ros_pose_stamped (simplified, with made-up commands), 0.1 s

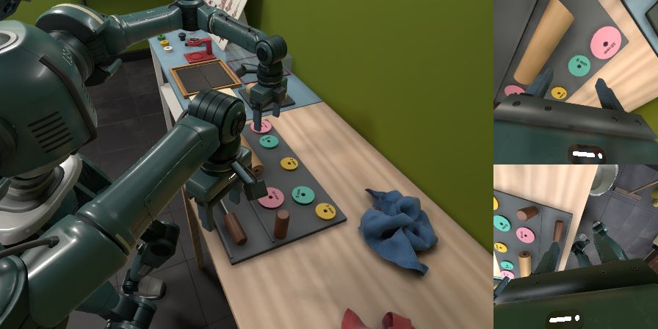R 444 -119 201, -2 2 -100, -49 -87 0, 65. L 497 294 108, 0 -1 -100, 53 84 0, 80. Base. Camera 530 -461 655, -9 71 -70, 99 13 1
right_pose: {position: {x: 0.4441, y: -0.1193, z: 0.2012}, orientation: {x: -0.967, y: 0.254, z: 0.013, w: 0.005}}
right_gripper: {position: 0.0645}
left_pose: {position: {x: 0.4970, y: 0.2942, z: 0.1079}, orientation: {x: 0.278, y: 0.960, z: -0.003, w: 0.001}}
left_gripper: {position: 0.0800}
base: {forward: 0.0000, left: 0.0000, turn_left: 0.000}

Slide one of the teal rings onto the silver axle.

right_pose: {position: {x: 0.4481, y: -0.0779, z: 0.1631}, orientation: {x: -0.936, y: 0.349, z: 0.034, w: 0.024}}
left_pose: {position: {x: 0.4970, y: 0.2942, z: 0.1081}, orientation: {x: 0.278, y: 0.960, z: -0.003, w: 0.001}}
base: {forward: 0.0000, left: 0.0001, turn_left: 0.000}
